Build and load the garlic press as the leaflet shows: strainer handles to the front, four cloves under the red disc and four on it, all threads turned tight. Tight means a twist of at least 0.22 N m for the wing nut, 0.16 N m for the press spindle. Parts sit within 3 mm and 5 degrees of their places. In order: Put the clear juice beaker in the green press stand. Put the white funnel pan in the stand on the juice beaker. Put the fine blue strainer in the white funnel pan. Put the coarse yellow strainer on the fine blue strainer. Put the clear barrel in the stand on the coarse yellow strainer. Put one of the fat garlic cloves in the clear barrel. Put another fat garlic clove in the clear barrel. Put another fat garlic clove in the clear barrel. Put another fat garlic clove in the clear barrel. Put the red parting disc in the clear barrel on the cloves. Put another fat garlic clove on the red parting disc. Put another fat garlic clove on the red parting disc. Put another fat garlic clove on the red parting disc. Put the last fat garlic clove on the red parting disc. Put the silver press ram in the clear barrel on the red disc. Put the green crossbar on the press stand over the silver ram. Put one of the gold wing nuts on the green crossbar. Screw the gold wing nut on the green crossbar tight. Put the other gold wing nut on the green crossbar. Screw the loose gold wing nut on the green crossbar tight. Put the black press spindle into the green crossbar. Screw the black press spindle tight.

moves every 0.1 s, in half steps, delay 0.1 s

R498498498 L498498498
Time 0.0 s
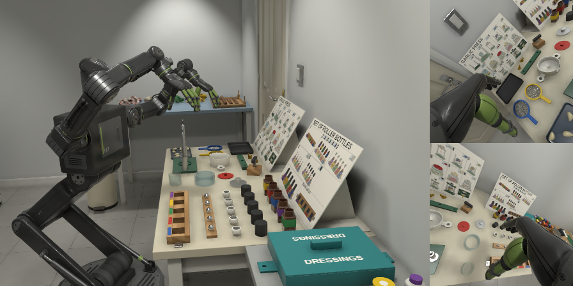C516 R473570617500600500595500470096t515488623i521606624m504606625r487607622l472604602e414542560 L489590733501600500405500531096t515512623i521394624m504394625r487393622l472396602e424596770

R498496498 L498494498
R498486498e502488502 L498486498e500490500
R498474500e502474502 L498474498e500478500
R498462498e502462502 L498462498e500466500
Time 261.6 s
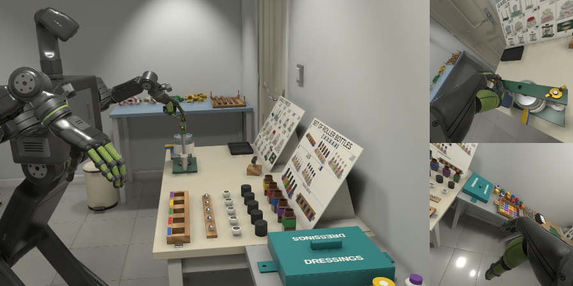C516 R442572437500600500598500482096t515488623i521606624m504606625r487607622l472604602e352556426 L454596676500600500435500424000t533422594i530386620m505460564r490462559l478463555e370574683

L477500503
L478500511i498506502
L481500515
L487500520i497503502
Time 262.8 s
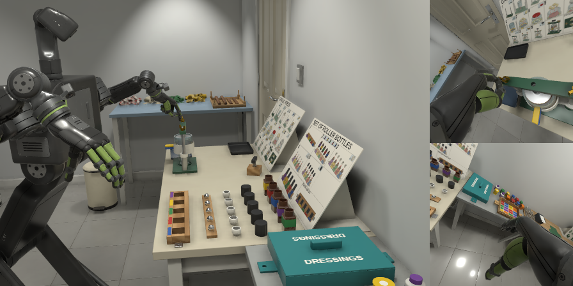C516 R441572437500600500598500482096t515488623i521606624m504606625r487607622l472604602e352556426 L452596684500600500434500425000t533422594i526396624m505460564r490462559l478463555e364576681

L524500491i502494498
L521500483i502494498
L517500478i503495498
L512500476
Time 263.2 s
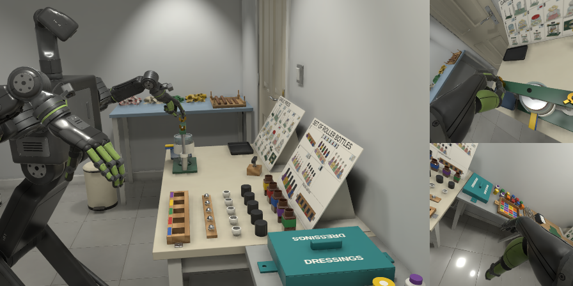C516 R441572437500600500598500482096t515488623i521606624m504606625r487607622l472604602e352556426 L455596682500600500435500424000t533422594i525388621m505460564r490462559l478463555e369573683

L506500475i503499499
L498500473i503501500e508504499
L489500476i504502501
L485498481i504503501
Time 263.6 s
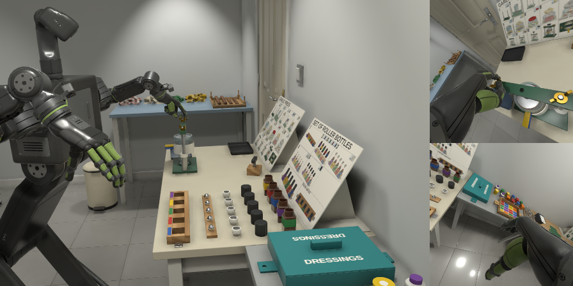C516 R442572437500600500598500482096t515488623i521606624m504606625r487607622l472604602e352556426 L456597677501600500435500424000t533422594i527383618m505460564r490462559l478463555e371573684

L480498487i504504502
L477500494i502505502
L475500502i500506503
L478500509i498507503
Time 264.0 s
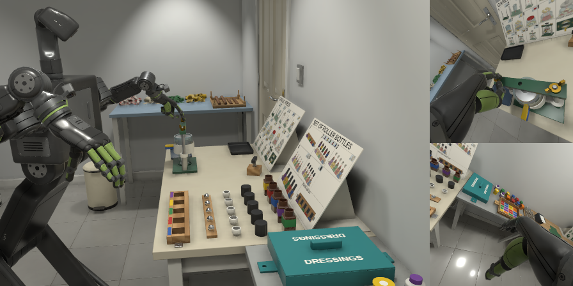C516 R442572437500600500598500482096t515488623i521606624m504606625r487607622l472604602e352556426 L452597676500600500434500425000t533422594i533384618m505460564r490462559l478463555e368574682

L481500515i498508503
L486500522i494508504
L492500525i494507503e489510492
L498500526i494505502
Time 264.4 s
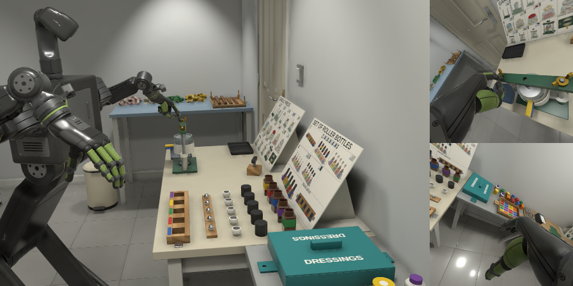C516 R442572437500600500598500482096t515488623i521606624m504606625r487607622l472604602e352556426 L449597678500600500434500425000t533422594i533393622m505460564r490462559l478463555e363576680

L504500525i496502501
L513500520i496500500
L520500515
L523502510i498498499
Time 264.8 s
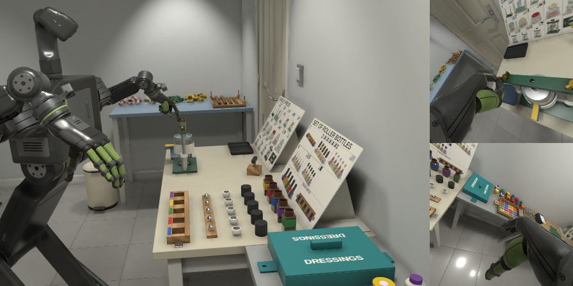C516 R441572437500600500598500482096t515488623i521606624m504606625r487607622l472604602e352556426 L450596683500600500434500425000t533422594i527399624m505460564r490462559l478463555e363576680

L524502504i499496499
L525502498i501494499
L524500491i501493498
L520500491i502493498
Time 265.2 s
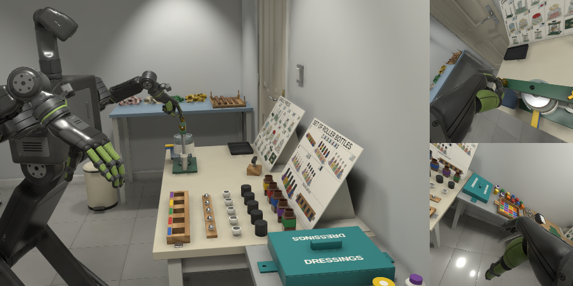C516 R441572437500600500598500482096t515488623i521606624m504606625r487607622l472604602e352556426 L454597683500600500435500424000t533422594i524397624m505460564r490462559l478463555e366574682

L513500492i504494498
Li506494498
Li506495498
L503498496i505496498
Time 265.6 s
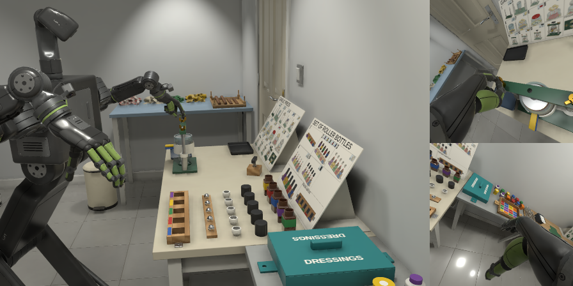C516 R442572437500600500598500482096t515488623i521606624m504606625r487607622l472604602e352556426 L455597683500600500435500424000t533422594i526389622m505460564r490462559l478463555e368573683

Li505498498
hold
L505498493i504500499
L508498485
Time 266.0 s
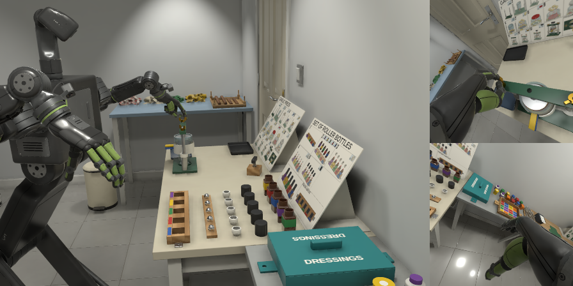C516 R441572437500600500598500482096t515488623i521606624m504606625r487607622l472604602e352556426 L455597682500600500435500424000t533422594i529386620m505460564r490462559l478463555e368573683

L509498479i503500500e514498504
L506498477i502502501e514502502
L500500476i501503502
L493500477i500505502
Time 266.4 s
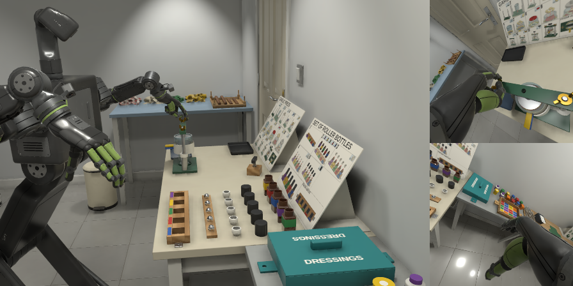C516 R442572437500600500598500482096t515488623i521606624m504606625r487607622l472604602e352556426 L456597679500600500435500424000t533422594i531385619m505460564r490462559l478463555e371573684

L487500482i500503501
L482500487i500505502
L479498495i499504502
L478498501
